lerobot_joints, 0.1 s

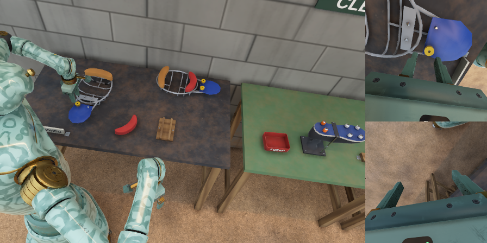R joints 50 84 -44 128 124 -113 79, 339 -379 205, 0 1 -100, -1 100 1, 110. L joints 70 70 -82 129 104 -100 -137, 344 293 119, -1 0 -100, -73 -68 1, 38. Torso joints 364. Base. Camera 112 -686 1218, 43 40 -81, 78 -62 11
{"right_j1.pos": 49.7, "right_j2.pos": 84.4, "right_j3.pos": -44.0, "right_j4.pos": 128.2, "right_j5.pos": 124.4, "right_j6.pos": -113.1, "right_j7.pos": 78.8, "right_grip.pos": 100, "left_j1.pos": 70.2, "left_j2.pos": 70.2, "left_j3.pos": -82.2, "left_j4.pos": 129.4, "left_j5.pos": 104.2, "left_j6.pos": -99.9, "left_j7.pos": -136.8, "left_grip.pos": 35, "t1.pos": 364.5, "forward.pos": 0.0, "left.pos": 0.0, "turn_left.pos": 0.0}

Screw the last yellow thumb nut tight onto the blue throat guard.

{"right_j1.pos": 49.7, "right_j2.pos": 84.4, "right_j3.pos": -44.0, "right_j4.pos": 128.2, "right_j5.pos": 124.4, "right_j6.pos": -113.1, "right_j7.pos": 78.8, "right_grip.pos": 100, "left_j1.pos": 71.1, "left_j2.pos": 72.8, "left_j3.pos": -81.4, "left_j4.pos": 128.0, "left_j5.pos": 106.2, "left_j6.pos": -99.6, "left_j7.pos": -132.5, "left_grip.pos": 35, "t1.pos": 364.4, "forward.pos": 0.0, "left.pos": 0.0, "turn_left.pos": 0.0}
